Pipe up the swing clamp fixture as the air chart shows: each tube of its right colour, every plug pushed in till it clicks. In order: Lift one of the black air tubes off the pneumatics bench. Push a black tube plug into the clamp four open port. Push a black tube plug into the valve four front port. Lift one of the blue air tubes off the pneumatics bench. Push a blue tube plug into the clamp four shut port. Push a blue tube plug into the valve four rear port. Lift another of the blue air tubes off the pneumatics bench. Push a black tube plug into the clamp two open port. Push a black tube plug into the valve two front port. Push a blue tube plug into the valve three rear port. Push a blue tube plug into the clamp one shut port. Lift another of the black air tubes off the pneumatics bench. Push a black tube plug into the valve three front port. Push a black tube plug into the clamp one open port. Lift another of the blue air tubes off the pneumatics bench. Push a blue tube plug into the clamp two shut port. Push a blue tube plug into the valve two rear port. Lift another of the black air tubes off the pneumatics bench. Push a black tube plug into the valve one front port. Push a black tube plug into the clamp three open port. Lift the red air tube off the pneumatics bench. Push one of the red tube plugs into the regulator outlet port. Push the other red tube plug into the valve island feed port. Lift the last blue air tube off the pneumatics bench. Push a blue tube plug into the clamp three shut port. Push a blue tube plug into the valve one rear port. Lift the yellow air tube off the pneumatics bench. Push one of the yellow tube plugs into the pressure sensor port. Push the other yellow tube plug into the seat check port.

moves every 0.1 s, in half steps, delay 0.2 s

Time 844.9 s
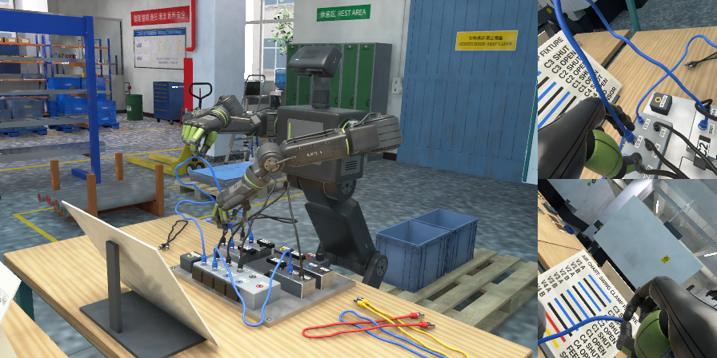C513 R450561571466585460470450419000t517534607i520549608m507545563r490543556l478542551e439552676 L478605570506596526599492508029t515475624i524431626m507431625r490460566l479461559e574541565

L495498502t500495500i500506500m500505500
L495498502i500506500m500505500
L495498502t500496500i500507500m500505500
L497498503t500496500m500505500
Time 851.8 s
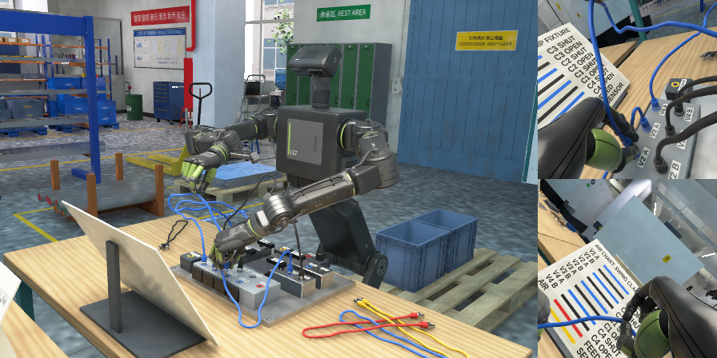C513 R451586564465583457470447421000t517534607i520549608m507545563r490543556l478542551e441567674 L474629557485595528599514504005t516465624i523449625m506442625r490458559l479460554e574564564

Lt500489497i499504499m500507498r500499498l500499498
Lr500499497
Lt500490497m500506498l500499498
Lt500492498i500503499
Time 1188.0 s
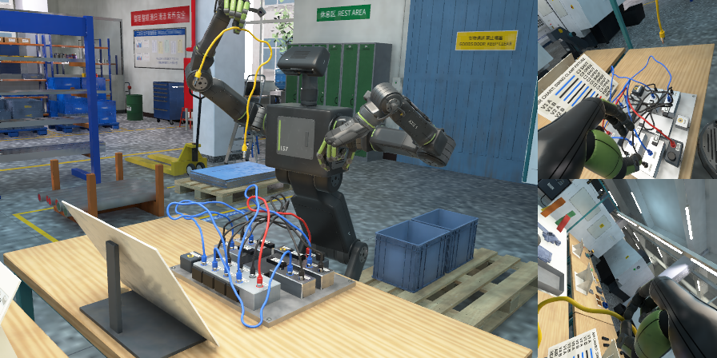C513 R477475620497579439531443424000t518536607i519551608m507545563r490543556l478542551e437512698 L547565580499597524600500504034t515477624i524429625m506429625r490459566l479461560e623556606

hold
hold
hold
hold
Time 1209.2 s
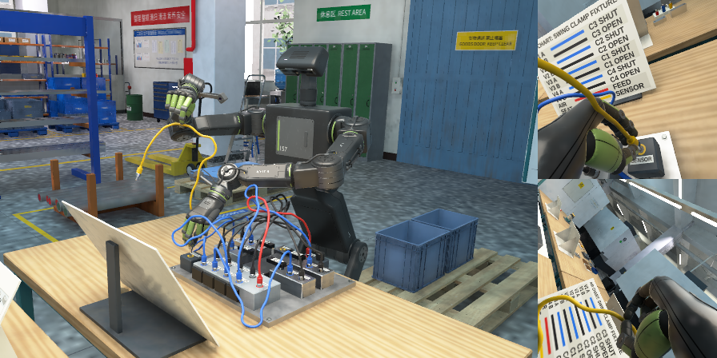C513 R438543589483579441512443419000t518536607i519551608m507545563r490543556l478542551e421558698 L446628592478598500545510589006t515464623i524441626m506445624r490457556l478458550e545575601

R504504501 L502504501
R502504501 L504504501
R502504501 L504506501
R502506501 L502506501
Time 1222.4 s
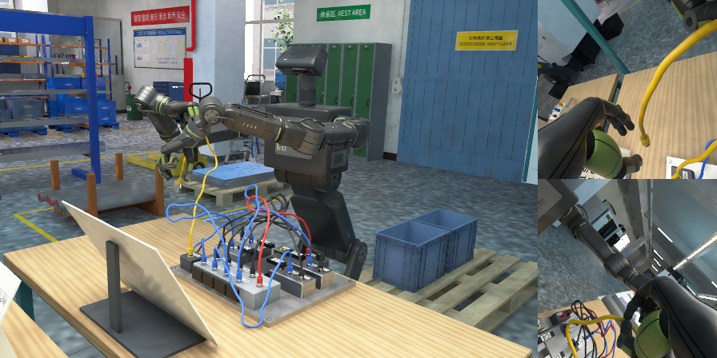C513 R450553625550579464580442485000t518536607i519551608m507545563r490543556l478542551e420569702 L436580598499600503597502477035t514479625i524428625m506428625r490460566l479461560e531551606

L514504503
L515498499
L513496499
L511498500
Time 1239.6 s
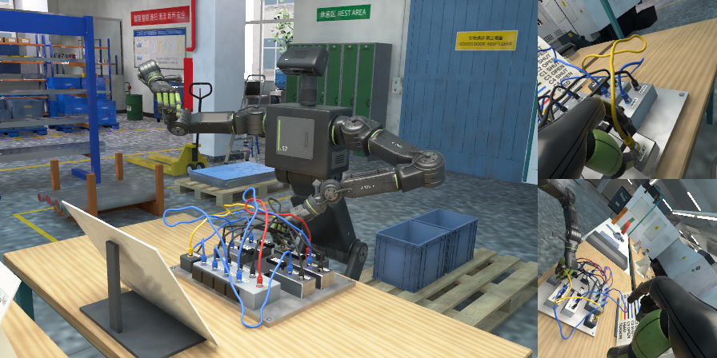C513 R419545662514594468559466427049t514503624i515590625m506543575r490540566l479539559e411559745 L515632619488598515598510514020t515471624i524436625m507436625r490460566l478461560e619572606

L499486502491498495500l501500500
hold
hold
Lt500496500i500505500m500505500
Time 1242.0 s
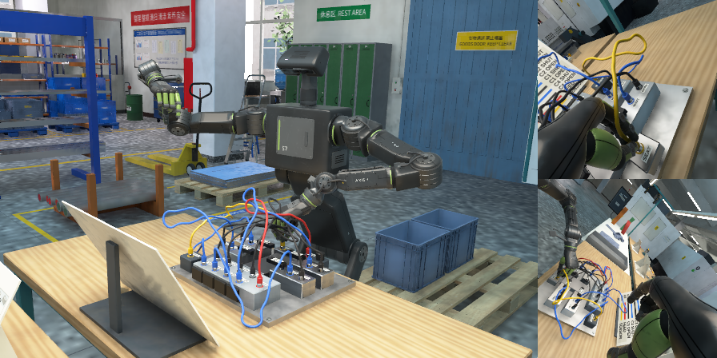C513 R419545662514594468559466427049t514503624i515590625m506543575r490540566l479539559e411559745 L514633619491599508599508515000t516460623i523449625m506449622r490459559l479459553e617573605

Lt500497499i499500500m500498502l500500501
Lt500496499i500501500m500499502
L506516502l500499500
Lt500495498r499500499
Lt500496499l500500499
hold
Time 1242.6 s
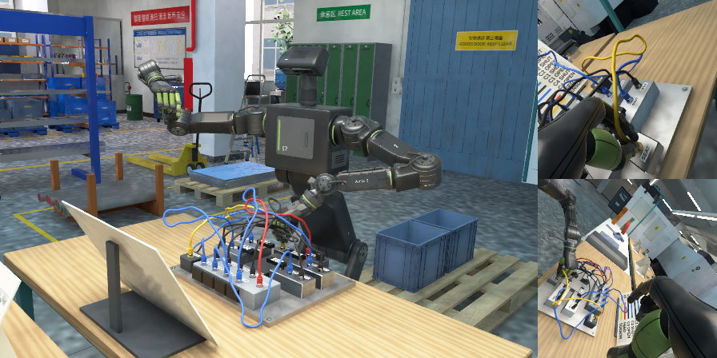C513 R419545662514594468559466427049t514503624i515590625m506543575r490540566l479539559e411559745 L514633619491599508599508515000t516460623i523449625m506450622r490458558l478459553e617573605

L506510502
L506504502
L505502504t500497499m501498502
L503498503t500498500i499500500
Lt500501500i500497500m500495502r500500502l501500502
Lt499508501i500490501m500489503r500501504l501501504
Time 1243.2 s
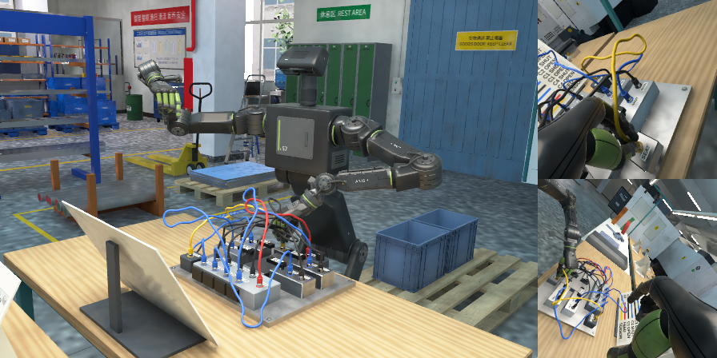C513 R419545662514594468559466427049t514503624i515590625m506543575r490540566l479539559e411559745 L515633619492599509599507515000t516460623i523448625m506450622r490458558l478459553e617573605

Lt499512501i501487501m500485503l500501503
Lt499511501i500488501m501485503
Lt500506500i500494500m501486503r500500502l500500502
Lm500492501
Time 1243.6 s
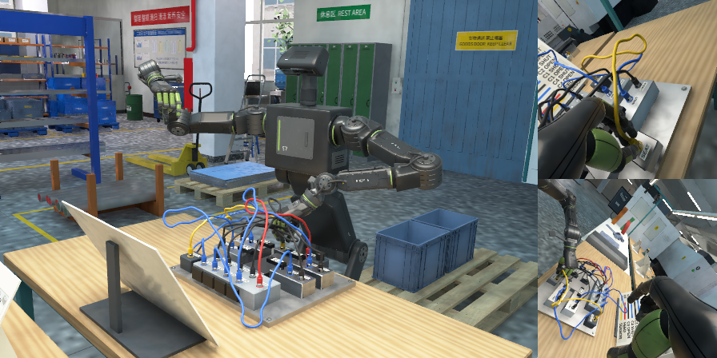C513 R419545662514594468559466427049t514503624i515590625m506543575r490540566l479539559e411559745 L515633619492599509599507515015t515469624i524437626m506441624r490459562l478460556e617573605

L502498501m500499500r500500502
L502494501t500504500i500497500m500499500r500500502l501500502
L503478497
L505456493m500499500r500500502
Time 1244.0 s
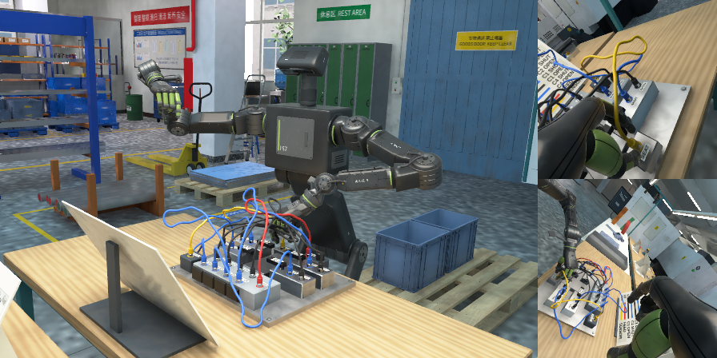C513 R419545662514594468559466427049t514503624i515590625m506543575r490540566l479539559e411559745 L515633619492599509599507515025t515472624i523433626m506431626r490459564l478460558e617573605

L508436495r500501501l500501501
L512424496
L520418497
L528414500502502501500
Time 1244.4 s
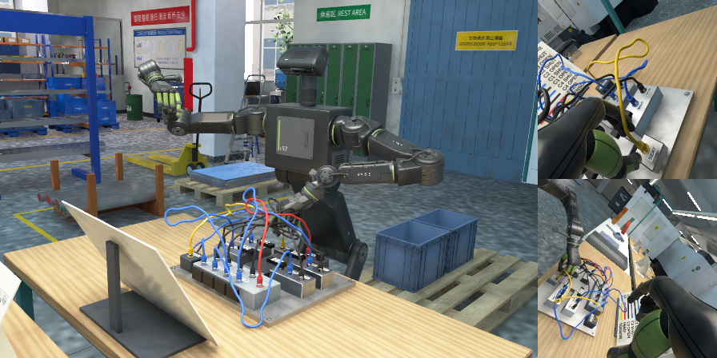C513 R419545662514594468559466427049t514503624i515590625m506543575r490540566l479539559e411559745 L516622618492599509599507515031t515476624i523431626m507430626r490460566l479461560e620567606

L537416499503502499500
L541420494501502498500t500505500i500495500m500495500
L544424485501502498500t500510500i500490500m500490500l501500499
L549426478501502498500
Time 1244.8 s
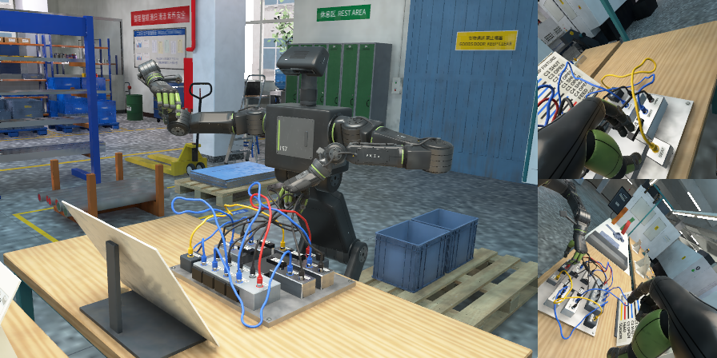C513 R419545662515594468559466427049t514503624i515590625m506543575r490540566l479539559e411559745 L523605617493599510599506514031t515476624i523430626m507430626r490460566l478461561e627560610

L554428472499502497500
L552432466
L547436461501502498500
L545440455501504498500
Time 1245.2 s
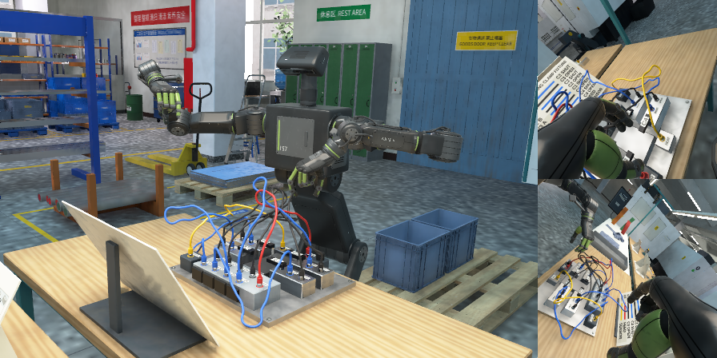C513 R419545662514594468559466427049t514503624i515590625m506543575r490540566l479539559e411559745 L533589612495599510599504511050t515485624i524421626m507421626r490460566l479461560e635555617

L546444449
L545448445500502496500
L543454439500502496500
L540458436
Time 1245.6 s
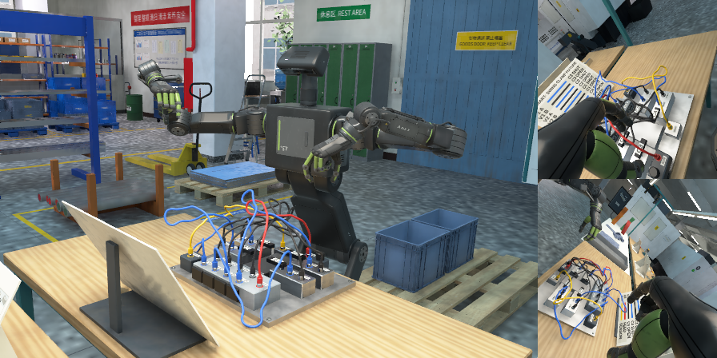C513 R419545662514594468559466427049t514503624i515590625m506543575r490540566l479539559e411559745 L544575600497599510600503509050t515486624i524420626m507420626r490460566l479461560e637553619

L539462438501502498500
L535466443500504496500
L529470453
L522476466
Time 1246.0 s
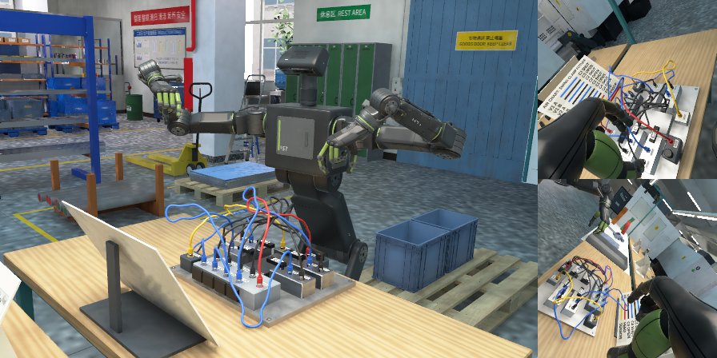C513 R419545662514594468559466427049t514503624i515590625m506543575r490540566l479539559e411559745 L552568588498599511600501507050t515486624i524420626m507420626r490460566l479461560e634553616

L514486482
hold
hold
hold
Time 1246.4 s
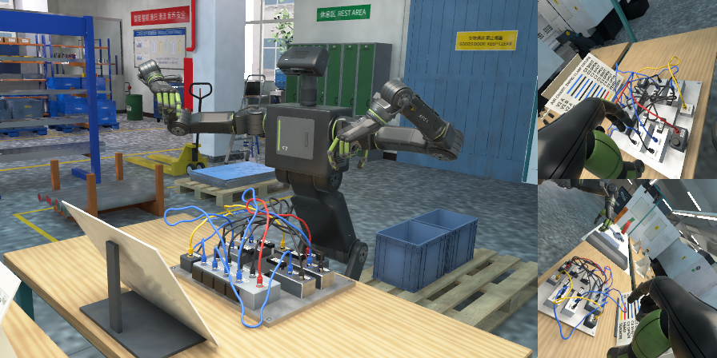C513 R419545662514594468559466427049t514503624i515590625m506543575r490540566l479539559e411559745 L556564581499599510600500506050t515486624i524420626m507420626r490460566l479461560e632554614

hold
hold
hold
hold
hold
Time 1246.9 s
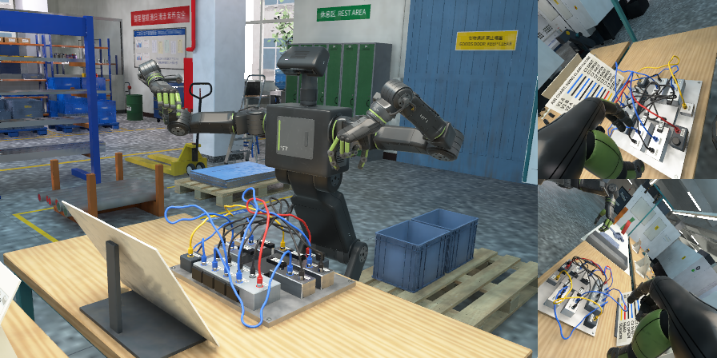C513 R419545662514594468559466427049t514503624i515590625m506543575r490540566l479539559e411559745 L556564581499599510600500506050t515486624i524420626m507420626r490460566l479461560e632554614

hold
hold
hold
hold
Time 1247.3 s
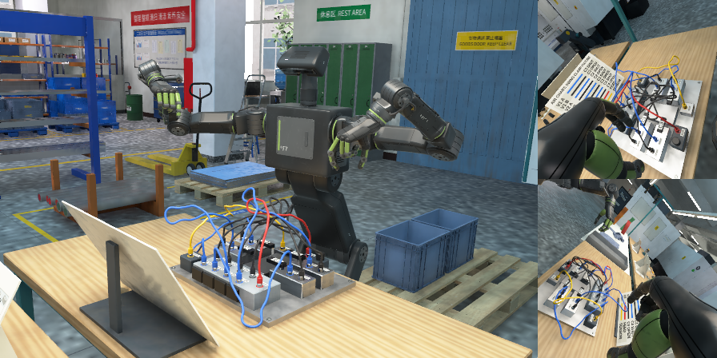C513 R419545662514594468559466427049t514503624i515590625m506543575r490540566l479539559e411559745 L556564581499599510600500506050t515486624i524420626m507420626r490460566l479461560e632554614

hold
hold
hold
hold
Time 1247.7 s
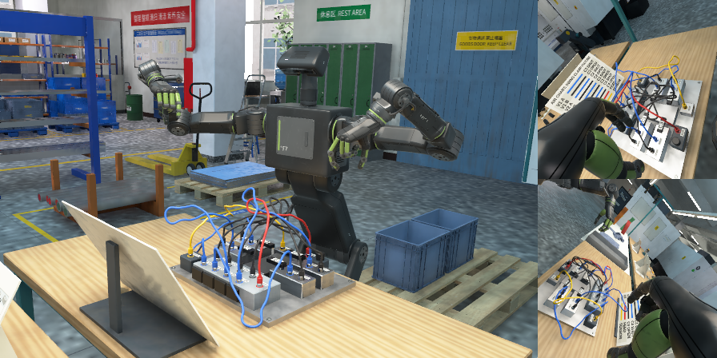C513 R419545662514594468559466427049t514503624i515590625m506543575r490540566l479539559e411559745 L556564581499599510600500506050t515486624i524420626m507420626r490460566l479461560e632554614

done
